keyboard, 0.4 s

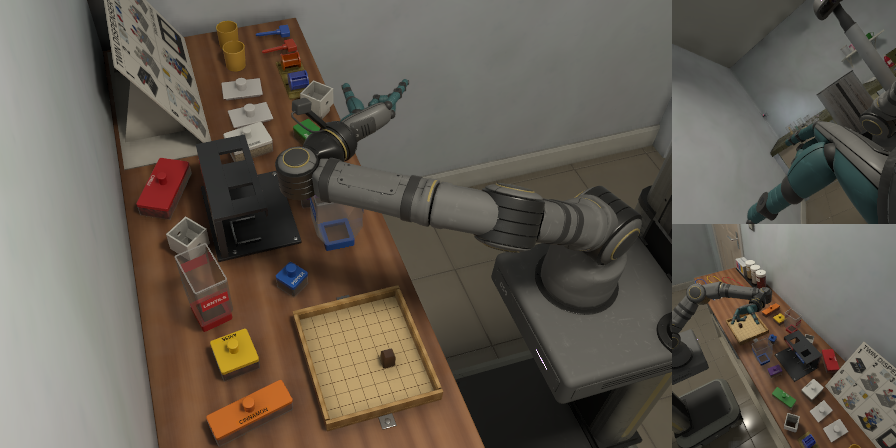R 61 768 932, 10 5 99, 98 -15 -9, 59, tips 13 -10 104, 13 88 104, 5 36 62. Base. Camera 1962, 0 77 64, 100 1 0

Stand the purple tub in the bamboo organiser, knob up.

> a12 f10 w5 k4 q10 l5 x29 thumb 0 15 0 index 0 -18 0
